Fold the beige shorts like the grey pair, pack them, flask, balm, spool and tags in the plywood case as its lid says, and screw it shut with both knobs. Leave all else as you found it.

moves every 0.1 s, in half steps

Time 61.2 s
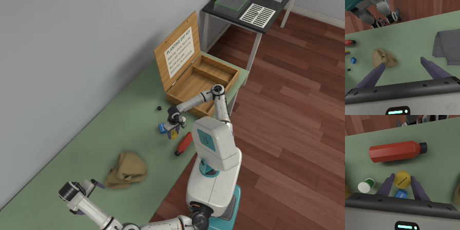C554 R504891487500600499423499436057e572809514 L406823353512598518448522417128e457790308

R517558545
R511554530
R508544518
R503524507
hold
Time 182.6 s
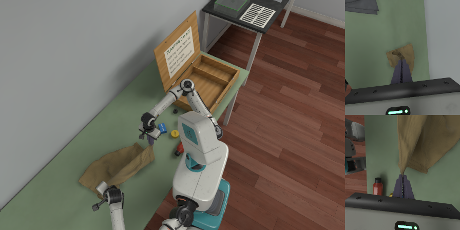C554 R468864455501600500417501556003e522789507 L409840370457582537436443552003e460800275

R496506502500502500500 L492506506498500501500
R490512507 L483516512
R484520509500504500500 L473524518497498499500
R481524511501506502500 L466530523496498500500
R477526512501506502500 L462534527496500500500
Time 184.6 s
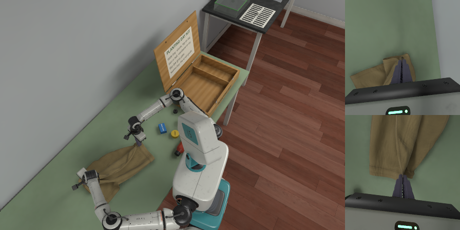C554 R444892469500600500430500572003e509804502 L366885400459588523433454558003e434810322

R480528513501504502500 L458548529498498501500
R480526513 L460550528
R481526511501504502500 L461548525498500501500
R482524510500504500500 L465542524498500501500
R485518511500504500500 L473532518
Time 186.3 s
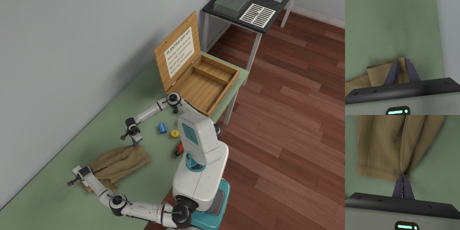C554 R438901473500600500433500575003e504810499 L353900409459589521433455559027e436823347

hold
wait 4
L501496497500500500503
L501486497500498500508
L503474497
L506462498500500500513
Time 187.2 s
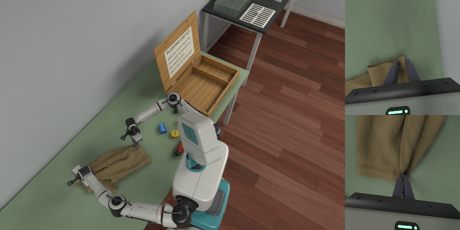C554 R438901473500600500433500575003e504810499 L353897409459589520432455559028e436821345

L507456495
L510454493501500497531
L520450491499498492500
L533448486494496485526
L548450479493496483500
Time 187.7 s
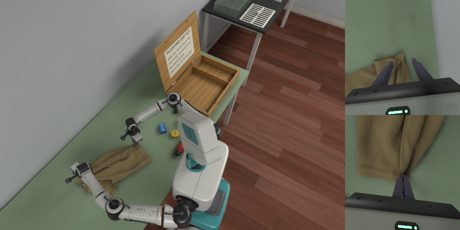C554 R438901473500600500433500575003e504810499 L358883406463591518429460558077e434813340

L562450473493496483515
L571450467493496483500e501454456
L572454469494498485508e504454455
L562464473494498487500e505470461
L548474479495498489500e505482472
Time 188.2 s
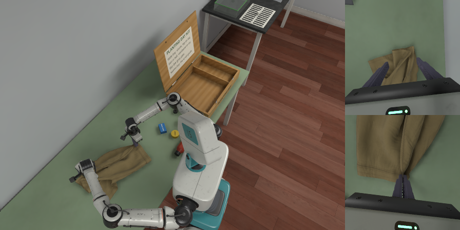C554 R438901473500600500433500575003e504810499 L375871399474596512424472558100e435802328

L526488489
hold
hold
hold
L497506503498506501495
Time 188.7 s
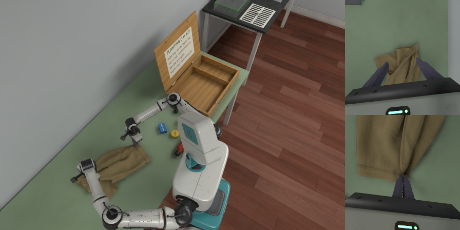C554 R438901473500600500433500575003e504810499 L380869397478597511422476558100e435801326

L491510508495512504485
L486514513492518508500
L482518514490524511474
L478522516488528512500
L478524516488528512489
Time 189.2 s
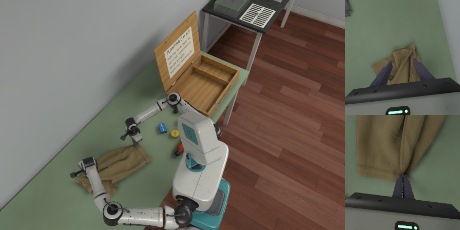C554 R438901473500600500433500575003e504810499 L376872400473596508435476572074e435803332

L480524515488530512500
L480524515487530514488
L480524513487530514500
L481524512488530512489
L481524511488530512500
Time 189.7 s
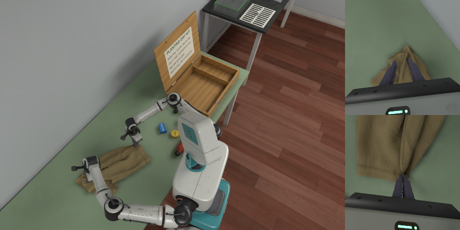C554 R438901473500600500433500575003e504810499 L371879404464593505461480590042e435806338

L482526508488528512489
L484526509488528512500
L484526509488528512500
L483524505491520510500
L485526504495510504500
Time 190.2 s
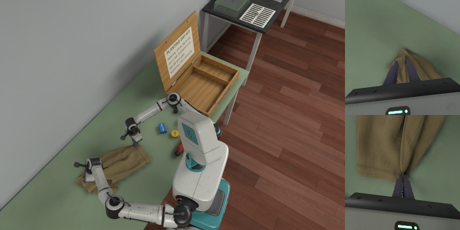C554 R438901473500600500433500575003e504810499 L366886406455589505488489599029e435810341

L486528504496506502500
L486526504496506502497
L487526501494504502500
L487526501497504503500
L488526498497504503500
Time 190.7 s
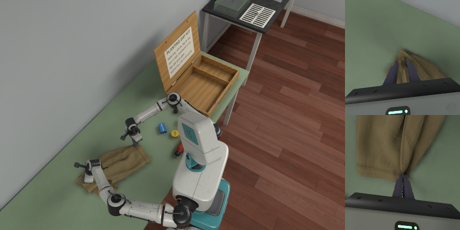C554 R438901473500600500433500575003e504810499 L362894407453588504495493600028e435815346

L490524498496504502500
L492518501498504501500
L496514500498502501500
L497508497
hold
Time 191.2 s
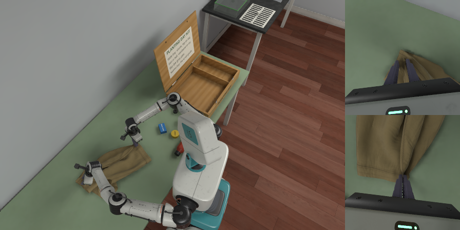C554 R438901473500600500433500575003e504810499 L360899407452588503498495600026e436818348

hold
hold
L500500500500500500496
L499500503
hold
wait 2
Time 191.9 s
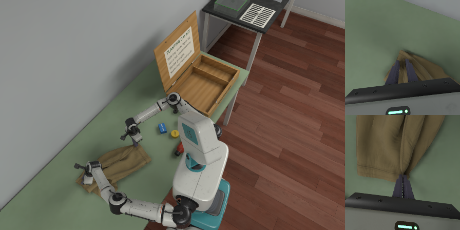C554 R438901473500600500433500575003e504810499 L359899407452588503497495600022e436818348

hold
L500500500500500500496
L501500502
L501500502500500500491
L499500503500500500491
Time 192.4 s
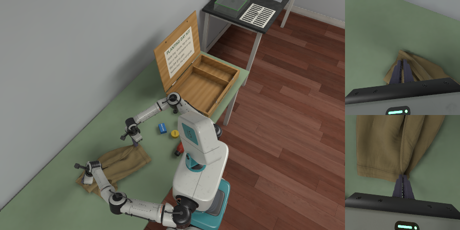C554 R438901473500600500433500575003e504810499 L360899407452588503498495600008e436818348

L499500503500500500495
hold
hold
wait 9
L503494497502500499500
L506488493504498498500
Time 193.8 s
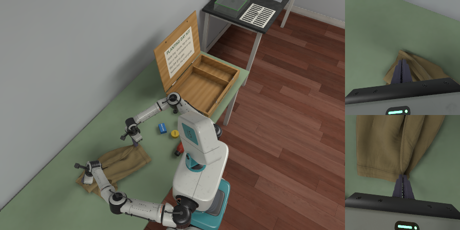C554 R438901473500600500433500575003e504810499 L360899407452588503498495600003e436818348

L509482490505494496500
L512478488505492496500
L514476487507492495500
L513474486508492494500
L513474486507492495500
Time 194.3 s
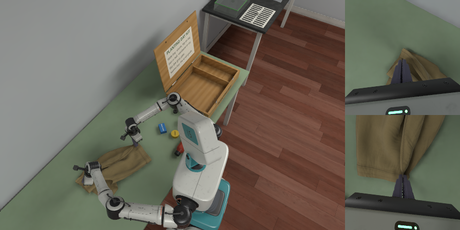C554 R438901473500600500433500575003e504810499 L363892404455589506491489599003e434813340

L512478488507494497500
L509482490506494498500
L507486491503496497500
hold
hold
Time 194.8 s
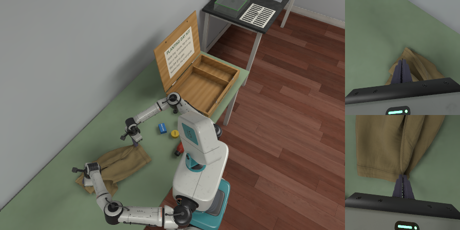C554 R438901473500600500433500575003e504810499 L366888401457590508486485598003e434810335

hold
hold
L500500500
L502500499502498499500
L508494492502496499500e499490492
L516490487503492497500e501480482
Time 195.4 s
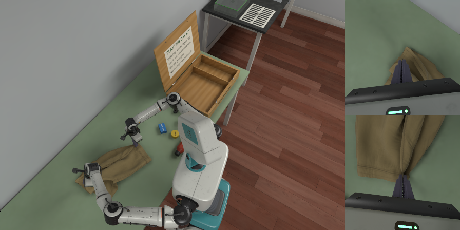C554 R438901473500600500433500575003e504810499 L367887400458590507484484597003e434809334

L525486478505488491500e500486474
L531486471506484489500e500490465
L535486470506482489500e503486462
L539488470506482489500
L539494470507482486500
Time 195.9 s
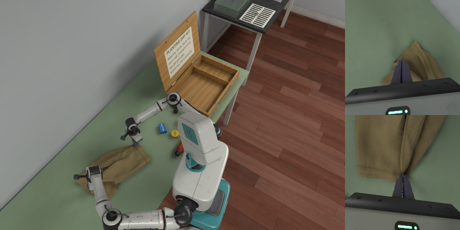C554 R438901473500600500433500575003e504810499 L376884393466594507467481592003e435805324

L538496471507482486500
L538500471505480487500
L538502473505480487500
L539508475503480486500
L539514475502480484500
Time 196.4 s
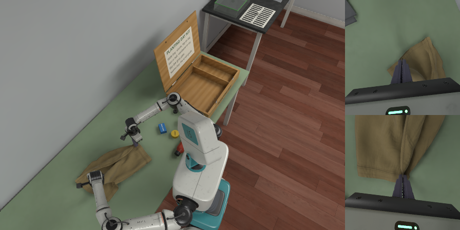C554 R438901473500600500433500575003e504810499 L387885385477597506448482583003e436805315

L537522475502480484500
L538528477502480484500
L536530478500480485500
L534530479499480483500
L533530480498482486500
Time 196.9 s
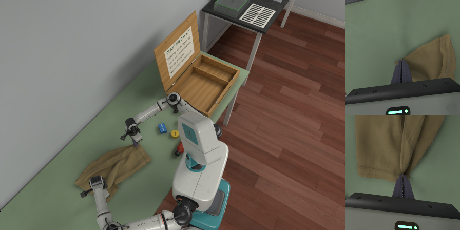C554 R438901473500600500433500575003e504810499 L397892379490599504430490571003e437808311

L532530482497484488500
L530532485497488488500
L525530487495490489500e499508503
L517526488497492493500e498504505
L512518493498494494500
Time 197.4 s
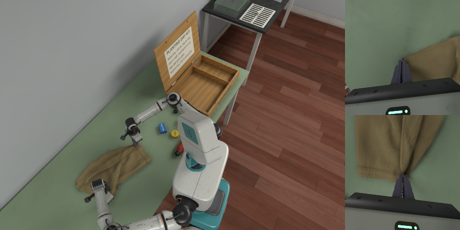C554 R438901473500600500433500575003e504809499 L404900375499600500423499564003e437811310

L507510497
hold
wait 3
R500500500500500500525 L500500500500500500525
hold
hold
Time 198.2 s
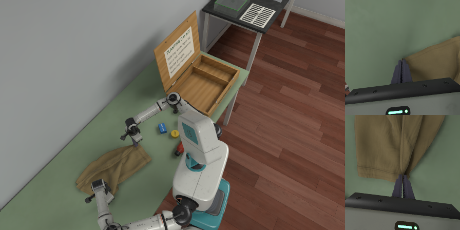C554 R438901473500600500433500575015e504809499 L404901375500600500423500563003e437811311

hold
hold
hold
hold
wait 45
R499490503500500500503 L503492497500500500503
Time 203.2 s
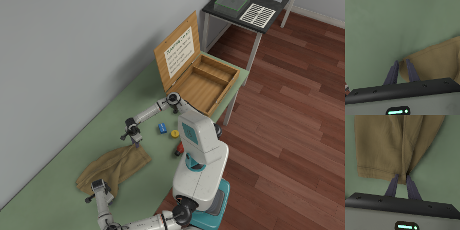C554 R438901473500600500433500575028e504809499 L404901375500600500423500563028e437811311

R497478503500500500507 L504480494500500500507
R497466503 L502468495
R498458505500500500512 L503460497500500500506
R497454503 L503456497
R500454500498500501503 L502454499500500500513
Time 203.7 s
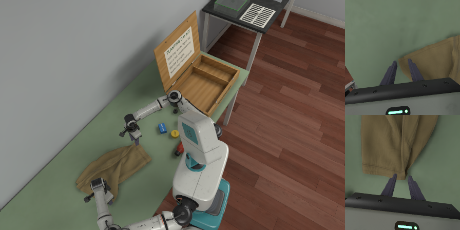C554 R437891474500600500433500575040e505805500 L405892374500600500423500563040e438807308

R506454498495500504500 L499452507501500502500
R513456494493500509504 L498450516502500506513
R523456488492500512500 L497452529502500506500
R534458483491500510504 L494452542504500505513
R545460478491500510500 L493452555505500507500
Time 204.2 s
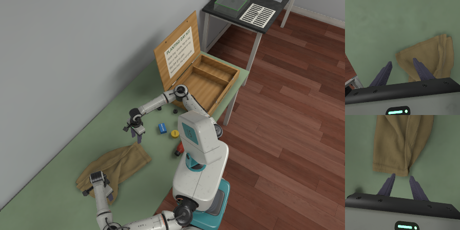C554 R442879471491599494433499575052e516800507 L404878380496600503423495563079e438802310

R556460474490500511504e565478531 L492452567503500507514
R566460467490500511500e572484530 L490452578503500507500e493474564
R572462465491500510503e573494528 L487452586504500505511e494472572
R576466463491500510500e571496524 L487454591504500505500
R573470462492500508500 L488460588505500507505
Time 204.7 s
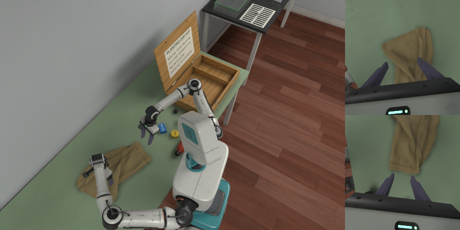C554 R461868462479597486434497575059e536796515 L401865402490599506423489563105e436796328

R562476467493500505500 L490470574
R546484476495500504500 L491478556502500504500
R525492487 L496488530
hold
hold
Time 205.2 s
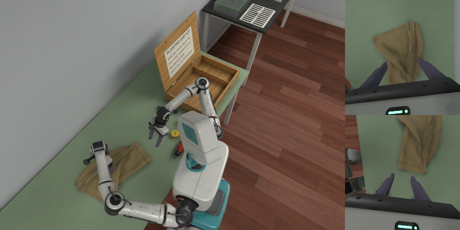C554 R471864457475595483434496575059e545797518 L400859414488599507423486563110e437794340

R500502500
hold
hold
R495502504499506498500 L502508504503502503496
R492504508499512498500 L507516510506504504486
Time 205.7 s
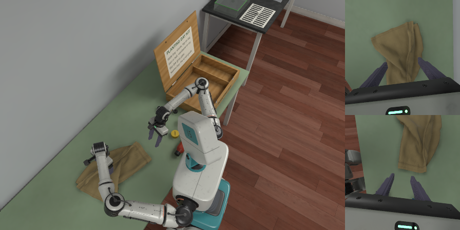C554 R471864457476596483435497576059e544797517 L400860415486599509424484563110e437794339

R487506510498520496500 L510526513507504506500
R484506513498526496500 L512532519508504508489
R483508516498530496500 L511536521510504509500
R481508517498532494500 L511536521512506508489
R479508518498532494500 L511536519512506508500
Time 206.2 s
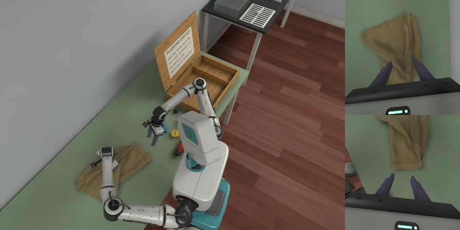C554 R466867462477596488459502591059e541797517 L403870420480596519429472565074e435798335

R479510518498532496497e484490494 L509536520510506509489
R481510517498534496500 L508536518510506509500
R481508517498534496500 L509538516512506508489
R482508519498532494500 L506536515513506510500
R479508518498532494500 L506536515511506510489
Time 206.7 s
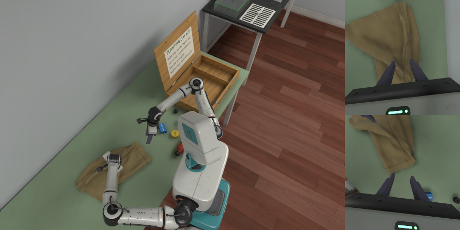C554 R461869467478597493490505599056e536795515 L405880425472591531436459565043e434804332

R481510517498532496500 L506536513510506509500
R481510517498532496500 L505536511510506509500
R479508518498532494500 L502536510510506509500
R481508517498532494497 L499540509508504508496e499518498
R481510517500532496500 L495542509505504507500
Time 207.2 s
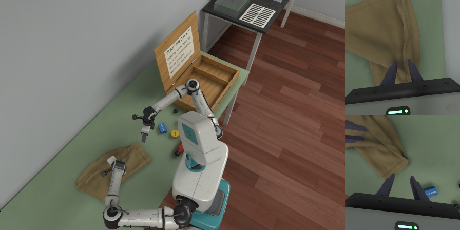C554 R455872471482598497522507597056e531796513 L406891428467586540443449564037e434810330

R482508519500532496500e478492490 L491540510505504507500
R479508518498532494500 L487532510506504508500
R479508518498534494500 L487524510505504507500
R481510517498534496500 L487514514503502503500
R481510517498532496500 L486504517501500502500
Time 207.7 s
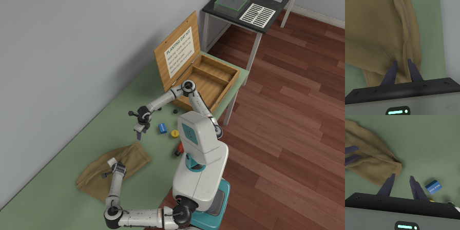C554 R450874476486599501552506585053e525795511 L402898432464582544447443563037e434816331

R484508518498530496500 L486500519
R485506515498526496497 L486502517
R488506512498522496497 L487502514
R491506508499516498497 L491500510
R495502504500508500500 L496498506
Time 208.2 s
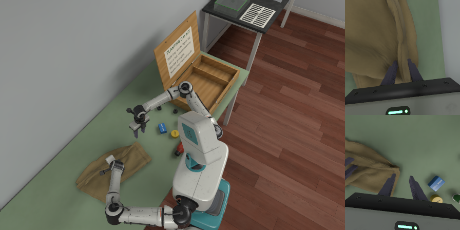C554 R446876480490599502569506572050e521796509 L399898435464582543447443563037e434817336

R498500501
hold
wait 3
L498500501500500500497
hold
L499502503500500500493
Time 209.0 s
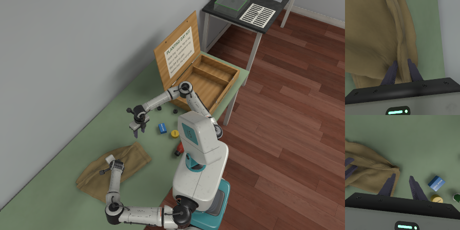C554 R446876480490599502569506572050e520796509 L399898436464582544447443563032e434817336

hold
L498500501500500500497
L498498501
L499498503500500500473
L499500503
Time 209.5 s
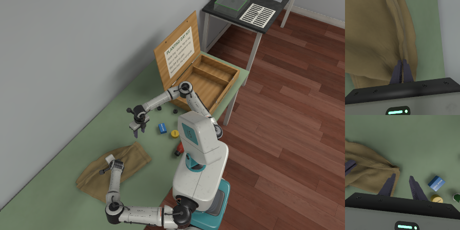C554 R446876480490599502569506572050e520796509 L399898436464582543448443564002e434817337

hold
hold
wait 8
L495490504
L493480509498502501500
L489472515496504500500
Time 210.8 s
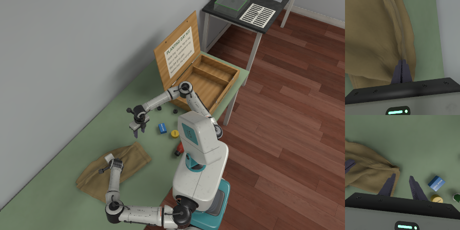C554 R446876480490599502569506572050e520796509 L398896437464582543448443564002e434816338

L486470519496504500500
L483472522496504500500
L482476523496504500500
L481484526496504500500
L480494528496504502500
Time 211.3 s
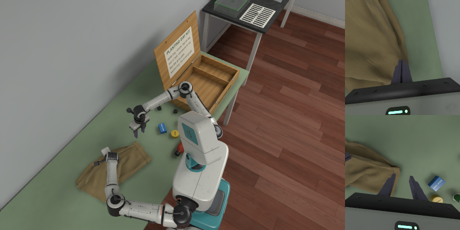C554 R446876480490599502569506572050e520796509 L394889443466585541450447568002e435813346

L480504528
L480510528499502503500
L478518529499504503500
L477524532
L477530532499502503500
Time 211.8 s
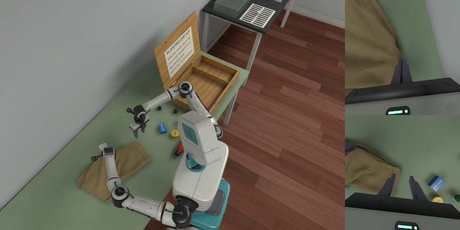C554 R446876480490599502569506572050e520796509 L388892451467585540453448571002e439819357

L478532529499502503500
L482530523
L487524516501502502500
L493512509
hold
